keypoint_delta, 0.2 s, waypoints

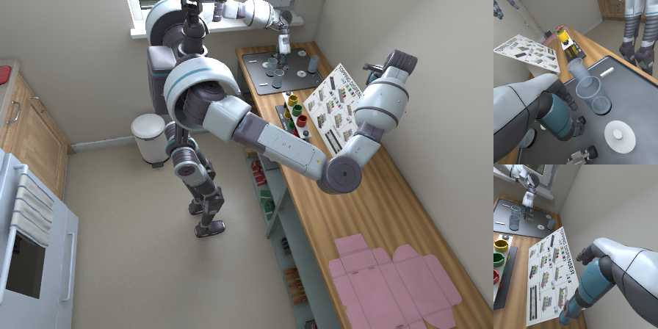R 576 783 927, 1 100 0, 34 0 94, 119, tips 21 -14 152, 30 130 154, 6 130 155. L 290 1100 1533, 0 100 0, -28 0 96, 18, tips 21 -31 153, 23 -85 155, 8 -54 93. Base. Camera 2012, 6 83 56, 100 -7 0

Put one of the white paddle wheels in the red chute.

R500500500t500500500i500500500 L501500500498500504501500495t500500500i500500500m500500500 B500500500
